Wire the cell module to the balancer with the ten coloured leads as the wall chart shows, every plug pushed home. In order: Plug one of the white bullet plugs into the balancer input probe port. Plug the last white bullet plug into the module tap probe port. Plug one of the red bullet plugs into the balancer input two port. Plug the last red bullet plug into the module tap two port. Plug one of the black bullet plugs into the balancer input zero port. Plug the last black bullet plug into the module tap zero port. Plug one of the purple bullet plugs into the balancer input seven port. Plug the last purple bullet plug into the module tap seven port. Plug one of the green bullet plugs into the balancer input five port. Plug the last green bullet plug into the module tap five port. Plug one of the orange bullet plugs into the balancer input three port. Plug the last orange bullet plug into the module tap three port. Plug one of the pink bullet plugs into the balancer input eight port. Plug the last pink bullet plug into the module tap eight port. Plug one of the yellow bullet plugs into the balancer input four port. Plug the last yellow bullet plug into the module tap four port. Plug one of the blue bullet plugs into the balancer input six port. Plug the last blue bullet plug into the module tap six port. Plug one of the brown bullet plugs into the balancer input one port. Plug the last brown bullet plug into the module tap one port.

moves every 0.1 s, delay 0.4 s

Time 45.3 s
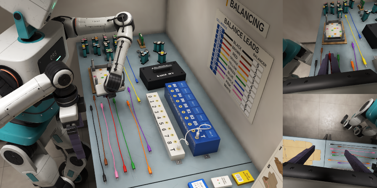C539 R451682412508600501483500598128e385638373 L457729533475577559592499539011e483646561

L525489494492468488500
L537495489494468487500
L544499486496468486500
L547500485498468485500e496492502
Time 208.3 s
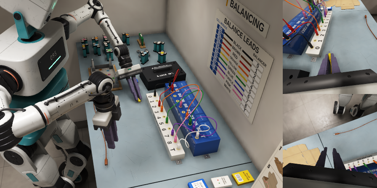C539 R476702426509600498526500597024e411638381 L499745539533570437412500453010e438662635

L500487499
hold
L500500500
hold
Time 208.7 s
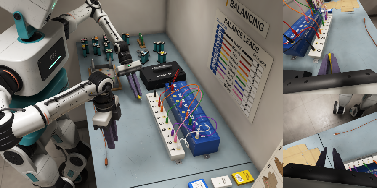C539 R476702426509600498526500597024e411638381 L499738539533570437412500453010e435661636

hold
hold
L500497494502505501500
L499492486504512502500
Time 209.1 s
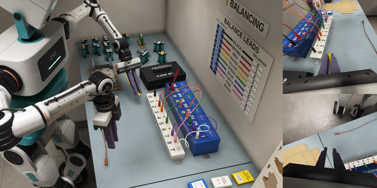C539 R476702426509600498526500597024e411638381 L499735539533570437412500453010e434660637

L498486475507521502500e534495485
L496482466510528503500e548491476
L495479461512532503500e555489465
Re499500500 L494477460512534501500e557486455
L495476459512535499500e554484447
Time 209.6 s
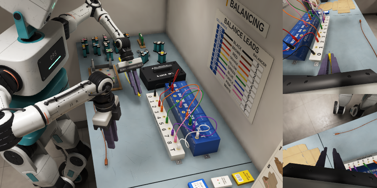C539 R476702426509600498526500597024e411638381 L499733536527573437408500461010e438660635

L495477459512535498500e549483439
L494478459512534496500e541480434
L494477459511534494500e532479431
L494477459510535493500e524481428
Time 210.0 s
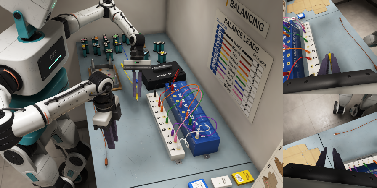C539 R476702426509600498526500597024e411638381 L497724520495583445400499507010e461655620

L495478459509534492500e515482429
L497480462508533490500e507482431
L500482467508532488500e499482439
L506488477508527484500e495483454
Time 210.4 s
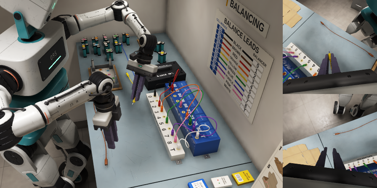C539 R476702426508600498526500597024e411638381 L494714501477592469418499557010e479647591

L514495489508521480500e493483473
L524503504508514475500e494483492
L531510516508508470500e495483503
L536514522508504467500e495484506
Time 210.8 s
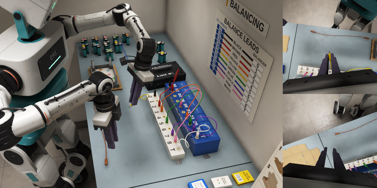C539 R476702426508600498526500597024e411638381 L493705485481598494457497590010e482639560

L537515524508501466500
L535518523507500469500
L533521520505500474500
L529525516504500481500
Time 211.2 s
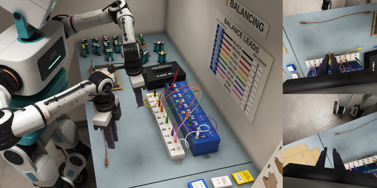C539 R476702426509600498526500597024e411637381 L502706485519598508478496598010e479631554

L525529511503500487500e504517488
L519530507502500493500e504518491
L513528504e504518495
L507520502e503513498
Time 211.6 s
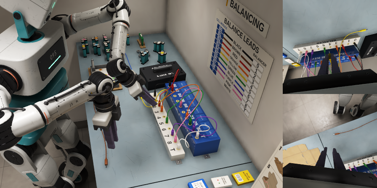C539 R476702426509600498526500597024e411637381 L518714495561578516478497597010e478630552

L504511501e502508500
Le501503501
hold
L500500500
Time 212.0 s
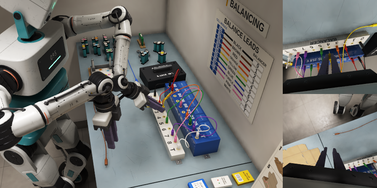C539 R476702426509600498526500597024e411638381 L527727499570569519477497597010e480638548

hold
hold
hold
hold
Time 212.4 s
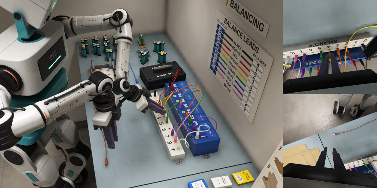C539 R476702426509600498526500597024e411637381 L528730499570569518477497597010e480640548

hold
hold
hold
hold
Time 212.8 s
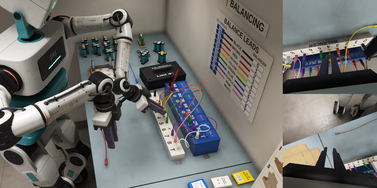C539 R476702426509600498526500597024e411638381 L528730499570569518477497597010e480640548

hold
L500502501
L500504501
L500507501
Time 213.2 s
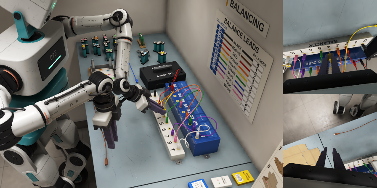C539 R476702426509600498526500597024e411638381 L528730499570569518477497597010e480640548

L500508500e502509502
L500507500e503512504
L500506500e503511505
Le502507504
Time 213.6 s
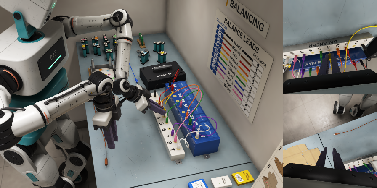C539 R476702426509600498526500597024e411638381 L528730499570569518477497597010e481640548

hold
hold
hold
hold
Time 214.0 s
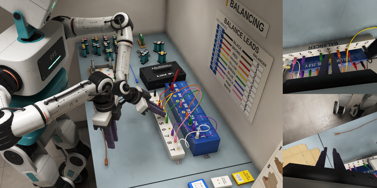C539 R475702426509600498526500597024e411638381 L528733499571568519477497597010e482645549

hold
L500509500
L499514500
L499516500
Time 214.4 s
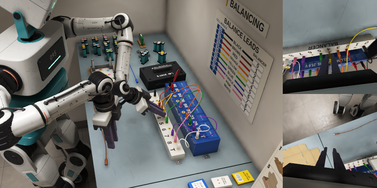C539 R475702426509600498526500597024e411638381 L528733499571568519477497597010e482645549

L499520500
L499518500499501503500
L498514500
L499507500e500497502
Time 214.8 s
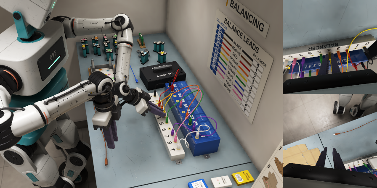C539 R475702426509600498526500597024e411638381 L528734499571568519477497597010e482646549

L499501500
L499500500
hold
hold
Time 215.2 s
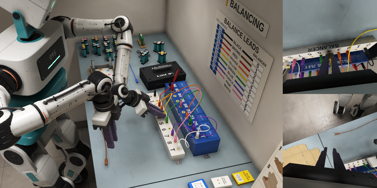C539 R475702426509600498526500597024e411638381 L528735499573566519477498597010e482648548

hold
hold
L499500500500500501514
hold
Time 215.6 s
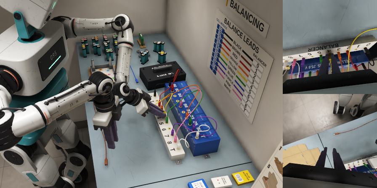C539 R476702426508600498526500597024e411638381 L528735499571568518478498597010e482646549

hold
hold
hold
hold
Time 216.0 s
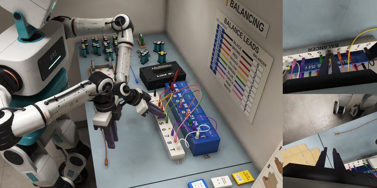C539 R476702426509600498526500597024e411638381 L528735499571568518478498597010e482646549

L500499500
L496495499
L491490498
L485481496
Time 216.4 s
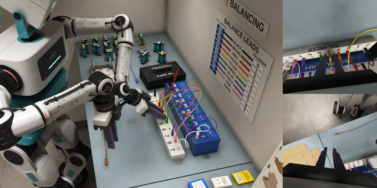C539 R476702426509600498526500597024e411638381 L528735499570569518478497597024e482646549

L481472495500500500505
L482466497500503502500e495474508
L484464500499506505511e495471519
L486470503499513509500e496475537
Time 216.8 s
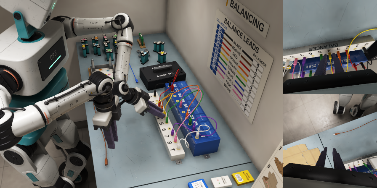C539 R476702426509600498526500597024e411638381 L526733499570569518478497597024e482645549

L488479505499520514500e495481549
L488489504500524518500
L487496501502527520500
L487499499504528521500
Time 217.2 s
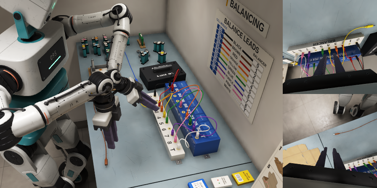C539 R476702426508600498526500597024e411638381 L518718497569571514483498598035e480634554

L487500498506528520500
L486501498508529519500
L486501501510529518500
L488500508513529517500
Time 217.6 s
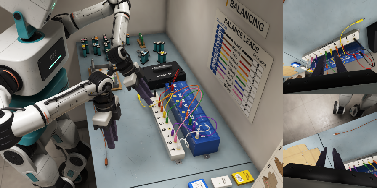C539 R476702426509600498526500597024e411638381 L512712499549587493519497598035e478630575

L489501517515529516500e504504484
L492501528516529514500e503503488
L495500539517529512500e502502493
L496500545518528510500e500498495
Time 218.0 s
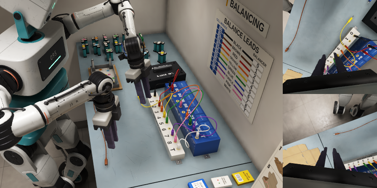C539 R476702426509600498526500597024e411638381 L506712499517598490559498580035e479633578

L496501547519528508500
L496500546520528505500
L496500546521528503500
L497502545521527501500
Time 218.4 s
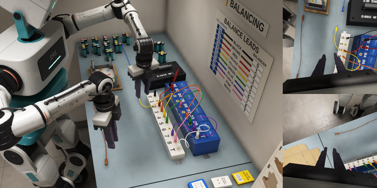C539 R476702426509600498526500597024e411637381 L503712511496599512589499546035e480635573

L497506543519525500500e498495504
L496518535515519499500e500501503
L496530526510513498500e503510502
L497538516e505518499
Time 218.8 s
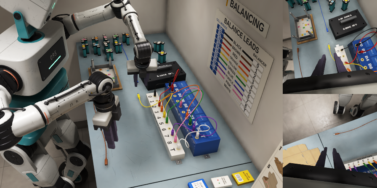C539 R476702426509600498526500597024e411638381 L501713532499591542600499504035e480634573

L498540507501501500500e506521496
L499530502
L500518500
L500508500
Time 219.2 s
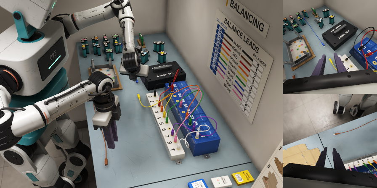C539 R476702426509600498526500597024e411638381 L500720547517578560596500474035e480635574

hold
hold
hold
hold
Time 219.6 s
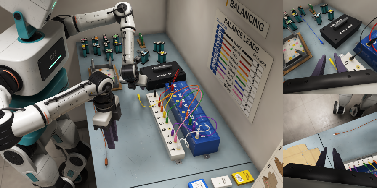C539 R476702426509600498526500597024e411638381 L500733549517578561596500473035e482642573

L500506497504500499504
L500512494507500498506
L500519494507500498500
L500524496505499499500
L500519498
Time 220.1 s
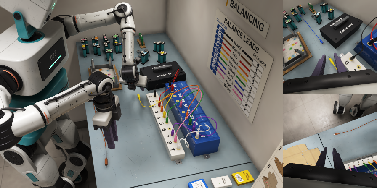C539 R476702426509600498526500597024e411638381 L500734550517578560596500473035e482643573

L500511499
L500505500
hold
L500500500
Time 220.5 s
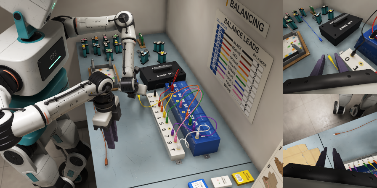C539 R476702426509600498526500597024e411638381 L500742547518571568596500474041e484650562

L500500500500500500460
hold
hold
hold
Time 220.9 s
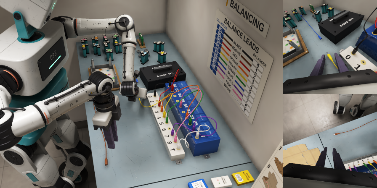C539 R476702426509600498526500597024e411638381 L500745547518571568597500474041e484652561

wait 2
L500498500
L500490500
L500482500
L500478500e498482503
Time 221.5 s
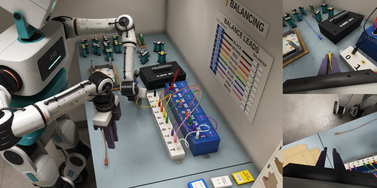C539 R476702426509600498526500597024e411638381 L500745547518571568597500474011e484652561

L500479500e498484502
L500487500
hold
L500500500
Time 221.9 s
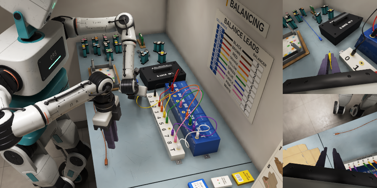C539 R476702426509600498526500597024e411638381 L500741547518571568596500474011e484650563

hold
hold
L502497498497496500500
L505493495493490501500
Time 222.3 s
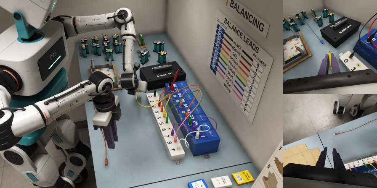C539 R476702426509600498526500597024e411638381 L500735547518571568597500474011e483645564

L510488492487483502500
L513484490482477502500
L514481488479473500500
L514481488478471497500
L515481487478471494500e491492533
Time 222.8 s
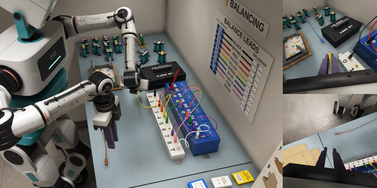C539 R476702426509600498526500597024e411638381 L500733546513574566598500481011e483645566

L515480487479471492500e490493532
L515480487480471491500e488494533
L515480487481471489500
L515480487483472486500
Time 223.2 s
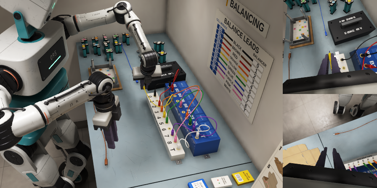C539 R476702426509600498526500597024e411638381 L506726541491591540598500521011e481642579

L515480488485472484500
L515480487486471483500
L515481487488471481500
L515481487490471480500e491488507
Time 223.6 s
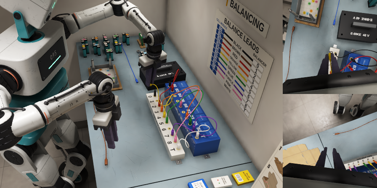C539 R476702426509600498526500597024e411637381 L513717535494600505579501562011e476639593

L514480487492471479500e497485496
L514480487495471479500
L516481487498472479500
L518486489500474480500
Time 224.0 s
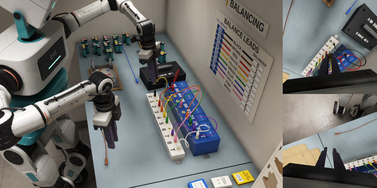C539 R476702426508600498526500597024e411637381 L520708529523596487545501589011e470638604

L519492492501477482500
L523505498501484488500
L526517502500492494500e509508481
L524526505500497498500
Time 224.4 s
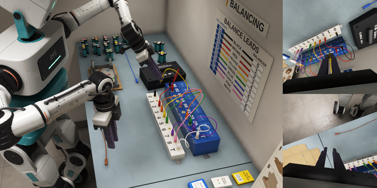C539 R476702426509600498526500597024e411637381 L526699523556583497503501600011e471631597

L519529505
L511530503500500500500
L504528501
L501521500
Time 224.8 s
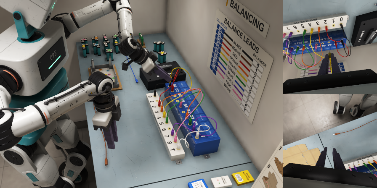C539 R476702426509600498526500597024e411638381 L536701522570570514479502598011e477631583

L500514500e502505497
L500507500
hold
hold
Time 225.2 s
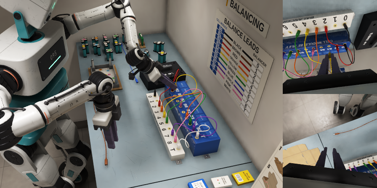C539 R476702426509600498526500597024e411638381 L542713523570570515478501597011e480638581

hold
hold
L500500500501500498500
L501502500502500496500
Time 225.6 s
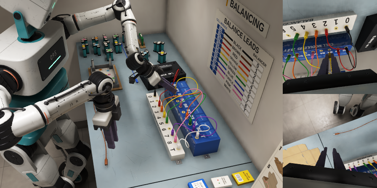C539 R476702426509600498526500597024e411638381 L542717523570570515478502598011e480640580

L500505500502500496500
L500507500
L500506500
L500505500
L500505500
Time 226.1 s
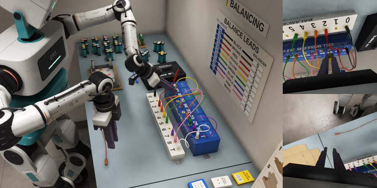C539 R476702426509600498526500597024e411638381 L542718523572567516478501598011e481640579

hold
hold
hold
L500507500
